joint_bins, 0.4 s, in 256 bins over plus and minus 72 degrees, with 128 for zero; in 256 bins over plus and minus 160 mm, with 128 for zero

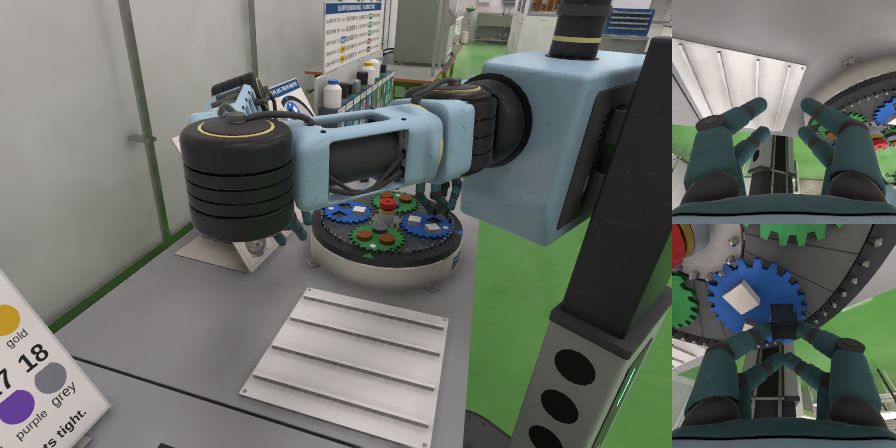R joints 81 29 -90 123 -80 90 2, 255 -43 111, -34 -2 -94, 4 -100 1, 20, tips 19 -18 130, 19 18 131, -19 5 126, -19 -6 126. L joints 83 91 -83 127 -70 94 -12, 303 310 155, -25 -23 -94, 68 -74 0, 34, tips 19 25 131, 19 -25 131, -19 -25 131, -19 25 131. Torso joints 679. Base. Camera -223 680 503, 66 -58 -47, -65 -76 3

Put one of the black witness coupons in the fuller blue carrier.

128 128 128 128 128 128 128 12 128 128 128 128 128 128 128 128 128 128 128 128 128 128 128 128 128 128 128 77 128 128 128 128 128 128 128 128 128 128 128 128 128 128 128 128
